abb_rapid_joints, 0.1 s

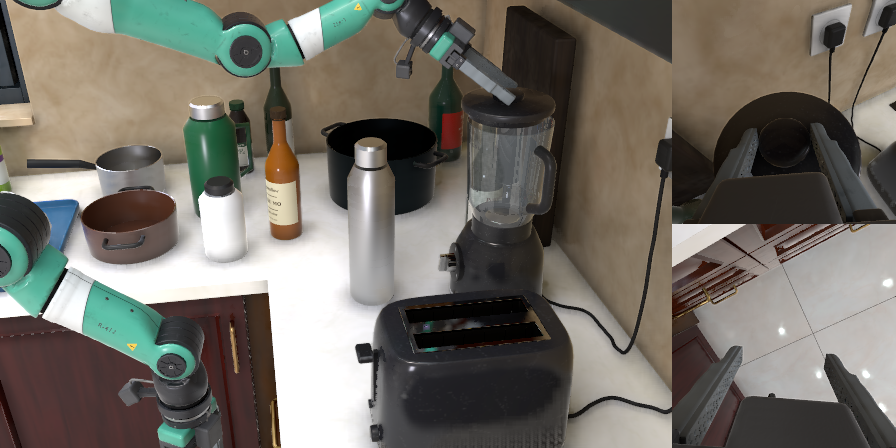R joints -26 34 21 0 -55 26, 333 -40 -13, 0 0 -100, 0 -100 0, 80. L joints 36 58 54 -155 63 151, 601 531 406, 80 13 -58, 16 -99 0, 51. Torso joints 500. Base. Camera 825 -617 799, -37 79 -48, 91 41 -3
T_ROB_R: MoveAbsJ [-25.5,33.7,21.3,0.0,-55.0,25.5], vmax, fine, tool0;
T_ROB_R: g_MoveTo 80.0;
T_ROB_L: MoveAbsJ [36.5,57.8,53.8,-155.1,62.9,151.2], vmax, fine, tool0;
T_ROB_L: g_MoveTo 51.0;
Set_torso [500.2];
Set_base [0.0,0.0,0.0];

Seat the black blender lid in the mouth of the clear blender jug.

T_ROB_R: MoveAbsJ [-25.5,33.8,21.2,0.0,-54.9,25.5], vmax, fine, tool0;
T_ROB_L: MoveAbsJ [36.5,58.2,52.2,-154.9,61.9,150.7], vmax, fine, tool0;
T_ROB_L: g_MoveTo 41.2;
Set_base [0.0,-0.2,0.0];
